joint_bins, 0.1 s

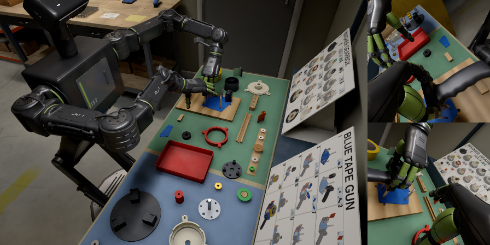R joints 94 2 -96 101 46 -54 67, 422 208 156, 17 19 -97, 63 74 25, 96, tips 15 -12 123, 21 106 124, 4 106 125, -13 107 122, -28 104 102. L joints 90 76 -94 93 126 -80 -78, 397 356 118, -5 0 -100, 2 100 0, 51, tips 15 -14 125, 24 -80 125, 7 -80 125, -10 -43 56, -22 -41 51. Torso joints 435. Base. Camera 713 -524 799, -33 63 -70, 92 40 -7

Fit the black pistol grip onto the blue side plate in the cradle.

128 128 128 128 128 128 128 255 128 128 128 128 128 128 128 128 128 128 128 128 128 128 128 127 128 128 128 128 129 127 98 128 128 128 128 128 128 128 128 128 128 128 128 128 128 128 128 128 128 128
